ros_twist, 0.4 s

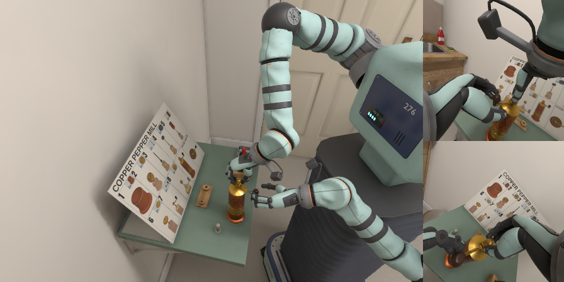R 443 -43 1056, 0 0 -100, 92 -38 0, 12, tips 12 27 105, 20 52 106, 5 52 106. L 396 9 1061, 44 -77 -47, -87 -50 0, 33, tips 13 -17 105, 20 -62 105, 5 -62 105. Base. Camera 595 397 1686, -12 -70 -70, -98 20 -3

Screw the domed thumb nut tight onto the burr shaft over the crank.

right_twist: {linear: {x: 0.000, y: 0.001, z: -0.001}, angular: {x: 0.00, y: 0.00, z: 0.93}}
right_gripper: {position: 0.018}
right_thumb: {thumb_x: 0.000, thumb_y: -0.015, thumb_z: 0.001}
right_index: {index_x: 0.001, index_y: 0.014, index_z: 0.001}
right_middle: {middle_x: 0.000, middle_y: 0.013, middle_z: 0.001}
left_twist: {linear: {x: 0.000, y: 0.001, z: 0.000}, angular: {x: 0.00, y: 0.00, z: 0.00}}
left_gripper: {position: 0.032}
left_thumb: {thumb_x: 0.000, thumb_y: 0.000, thumb_z: 0.000}
left_index: {index_x: 0.000, index_y: 0.000, index_z: 0.000}
left_middle: {middle_x: 0.000, middle_y: 0.000, middle_z: 0.000}
cmd_vel: {linear: {x: 0.000, y: 0.000}, angular: {z: 0.000}}
